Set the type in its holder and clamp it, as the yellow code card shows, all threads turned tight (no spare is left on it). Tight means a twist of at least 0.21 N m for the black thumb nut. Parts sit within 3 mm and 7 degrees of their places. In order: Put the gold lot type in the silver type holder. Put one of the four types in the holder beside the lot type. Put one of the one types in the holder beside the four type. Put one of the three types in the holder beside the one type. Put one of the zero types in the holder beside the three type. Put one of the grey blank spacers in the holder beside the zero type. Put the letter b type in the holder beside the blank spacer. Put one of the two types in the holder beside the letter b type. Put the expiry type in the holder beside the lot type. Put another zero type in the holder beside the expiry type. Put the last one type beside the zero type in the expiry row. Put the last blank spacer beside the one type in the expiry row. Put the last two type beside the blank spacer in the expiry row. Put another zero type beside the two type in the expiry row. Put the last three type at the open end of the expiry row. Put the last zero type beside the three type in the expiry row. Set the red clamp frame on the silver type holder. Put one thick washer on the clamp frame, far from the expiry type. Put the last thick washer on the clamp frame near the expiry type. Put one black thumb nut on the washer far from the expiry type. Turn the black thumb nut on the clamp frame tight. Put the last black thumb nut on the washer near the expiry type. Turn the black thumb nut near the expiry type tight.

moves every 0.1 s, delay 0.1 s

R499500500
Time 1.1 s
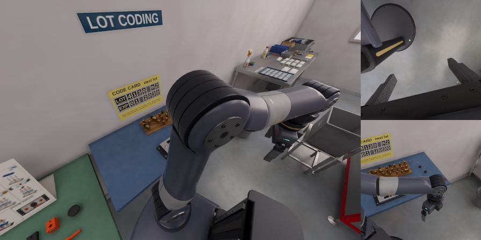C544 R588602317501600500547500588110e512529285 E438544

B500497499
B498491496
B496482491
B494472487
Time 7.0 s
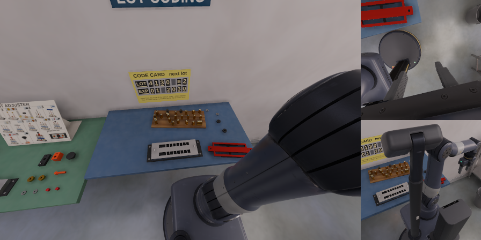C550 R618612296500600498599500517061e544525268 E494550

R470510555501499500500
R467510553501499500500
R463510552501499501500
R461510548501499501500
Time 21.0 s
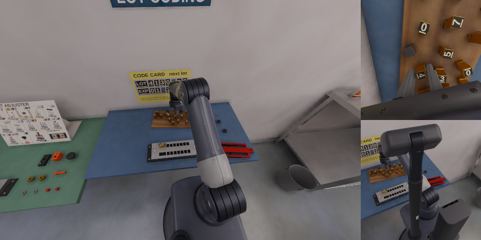C550 R494670409500600500543500409022e515569340 E494550

hold
hold
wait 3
R500490499
R500479499
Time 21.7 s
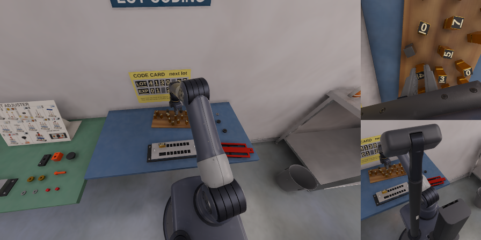C550 R494670409500600500542500409015e515569340 E494550

R500471499
R500470497500498500500
R499478489500487500500
R498487478500474500500
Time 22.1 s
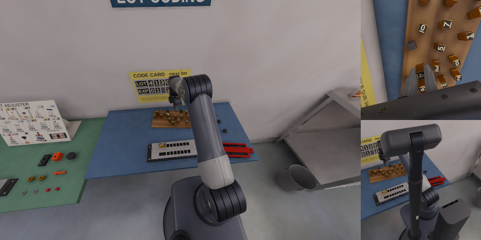C550 R494658408500600500546500411015e516564336 E494550

R495492466500461500500
R494493457500452500500
R493494454500448500500
R493495453500446501500
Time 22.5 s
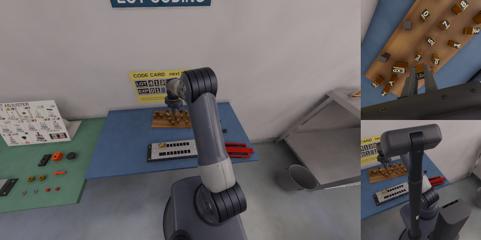C550 R491655393500600501589500454015e516553327 E494550

R493496453500446501500
R494497454500446500500
R493498454499446500500
R493500453499446500500
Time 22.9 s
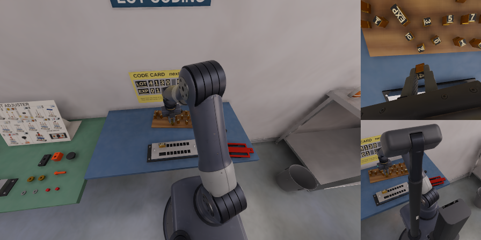C550 R488654373500600501594500533015e516543315 E494550

R493501453500446500500
R494502453500445500500
R494503454500446500500
R494504457499450500500
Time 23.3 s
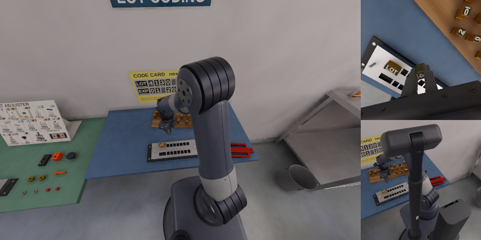C550 R485655356500600501549499587015e516537304 E494550

R495503466499461500500
R497502478500474500500
R499500489500487500500
hold
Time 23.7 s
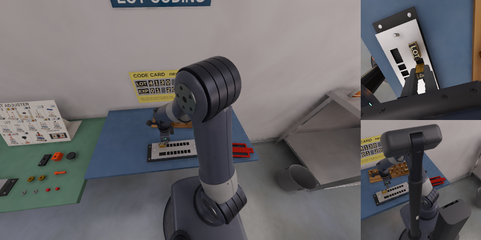C550 R483657341500600501492499600015e515534297 E494550

hold
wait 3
R501500500
hold
hold
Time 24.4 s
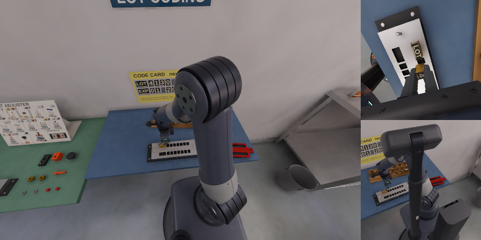C550 R483657340500600500489500599015e515534297 E494550

R501499500
hold
R501501500
R501510500
R502519499501500501500
R501519500
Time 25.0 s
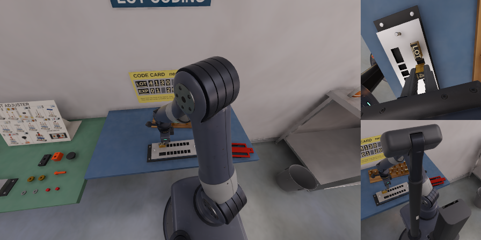C550 R483658340500600500489500599015e514534298 E494550

R501514500
R501510499
R501507499
R501508500
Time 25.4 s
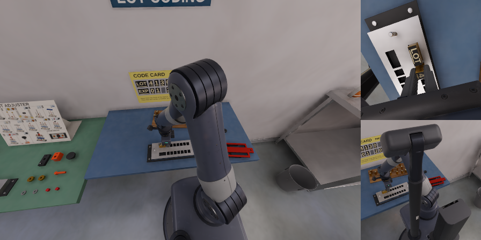C550 R483666340500600501489499599015e511537302 E494550

R501508500
R501505500
hold
hold
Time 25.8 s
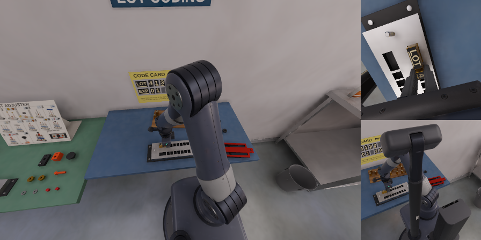C550 R483669340500600501489499599015e510539304 E494550

R501501500500500500510
R501501500500500500509
hold
hold
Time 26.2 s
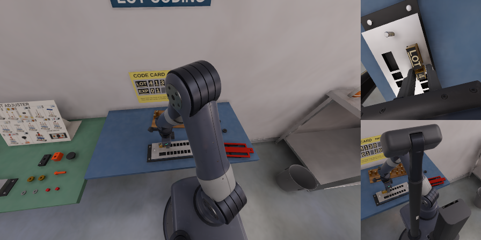C550 R483669340500600501489499599024e509539305 E494550

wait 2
R501491499
R501482500
R503479503500499500500
R507481508500498500506
R515485522500495500500
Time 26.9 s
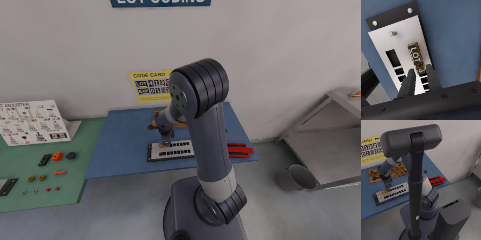C550 R483664341500600501488499599024e512536301 E494550

R524490535500492500500
R530494543500491500500
R533495547500490500500
R534498548500489500500
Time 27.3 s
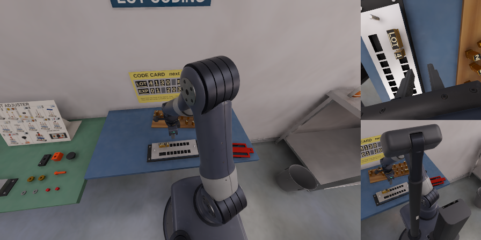C550 R492659354500600501478499598030e518536305 E494550

R533501548500489500500
R532504547500490500500
R531505545501490500500
R525505535501492500500
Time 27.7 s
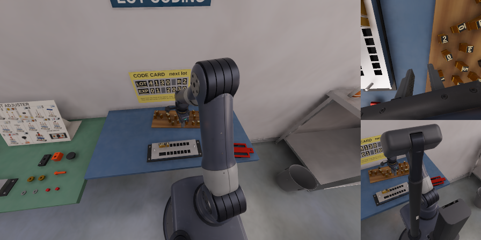C550 R506659375499600500463500593030e524542317 E494550

R517503523500495500500
R508501511
R503500503501499499500
hold
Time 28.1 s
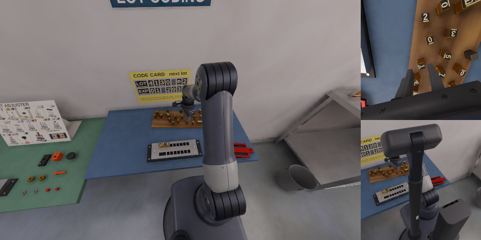C550 R514660387499600499456500590030e527547324 E494550

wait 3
R500499499
hold
R500499499
hold
hold
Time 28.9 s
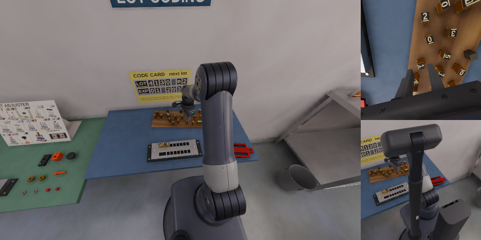C550 R514660387500600500455500589030e527547324 E494550

R500513499500502501500
R500525500500503501500
R501524500500502500500
R501514499
R501506499
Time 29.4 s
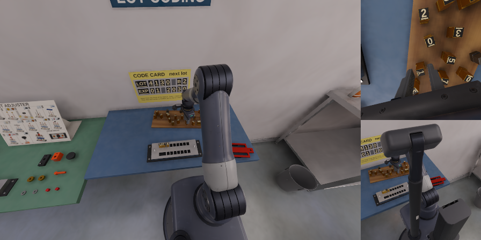C550 R514668387499600500458500591030e526551328 E494550

R501502499
hold
R500499499500500500470
hold
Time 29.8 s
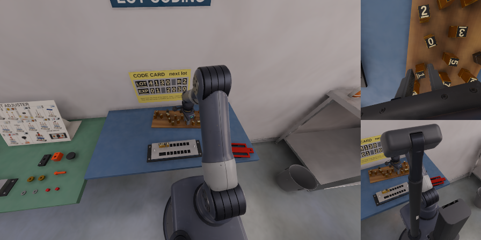C550 R514670387500600500458500591030e526552329 E494550

hold
hold
hold
hold
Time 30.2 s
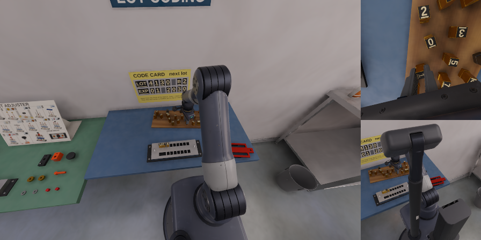C550 R514670387500600500458500591015e526552329 E494550

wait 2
R501490499
R501480499
R500472499
R499470497
R493477486500503500500
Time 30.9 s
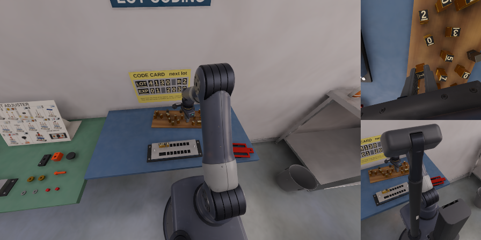C550 R514663387500600500458500591015e526548325 E494550

R486487473500506500500
R478491460500508500500
R472492450500509500500
R470495446499510500500
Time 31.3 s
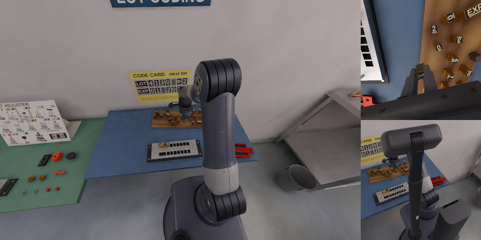C550 R509656379500600501463499593015e525541315 E494550

R470499445499511501500
R471502446499511501500
R473504449500510500500
R479504460500508500500
